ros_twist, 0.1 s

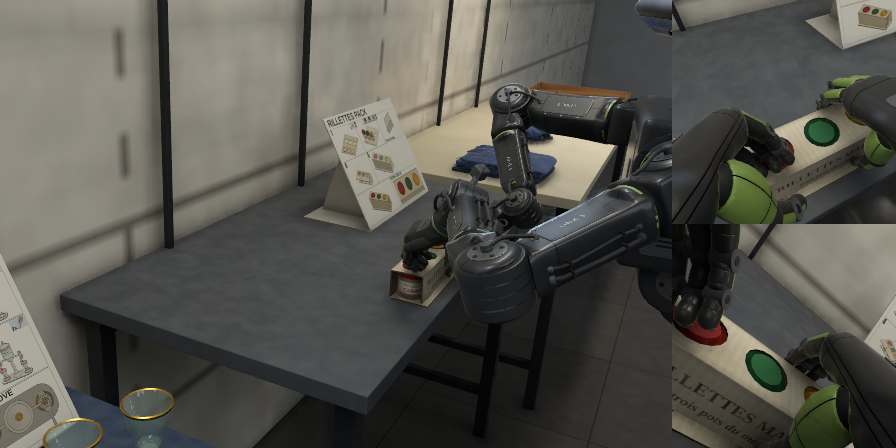R 439 -96 863, 36 -4 -93, 93 -9 36, 76, tips 16 4 125, 21 95 125, 4 94 126, -12 94 122, -30 102 104. L 410 15 911, -19 -49 -85, -96 26 7, 29, tips 15 -25 124, 21 -69 125, 4 -69 125, -13 -70 121, -28 -71 109. Base. Camera 185 1272 1427, 31 -89 -34, -94 -35 5

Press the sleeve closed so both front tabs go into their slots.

right_twist: {linear: {x: 0.000, y: 0.000, z: 0.000}, angular: {x: 0.00, y: 0.00, z: 0.00}}
right_gripper: {position: 0.073}
right_thumb: {thumb_x: 0.000, thumb_y: 0.000, thumb_z: 0.000}
right_index: {index_x: 0.000, index_y: 0.000, index_z: 0.000}
right_middle: {middle_x: 0.000, middle_y: 0.000, middle_z: 0.000}
right_ring: {ring_x: 0.000, ring_y: 0.000, ring_z: 0.000}
right_little: {little_x: 0.005, little_y: -0.009, little_z: 0.006}
left_twist: {linear: {x: 0.004, y: 0.002, z: -0.024}, angular: {x: 0.01, y: 0.01, z: -0.04}}
left_gripper: {position: 0.029}
left_thumb: {thumb_x: 0.000, thumb_y: 0.000, thumb_z: 0.000}
left_index: {index_x: 0.000, index_y: 0.000, index_z: 0.000}
left_middle: {middle_x: 0.000, middle_y: 0.000, middle_z: 0.000}
left_ring: {ring_x: 0.000, ring_y: 0.000, ring_z: 0.000}
left_little: {little_x: 0.000, little_y: 0.000, little_z: 0.000}
cmd_vel: {linear: {x: 0.000, y: 0.000}, angular: {z: 0.00}}
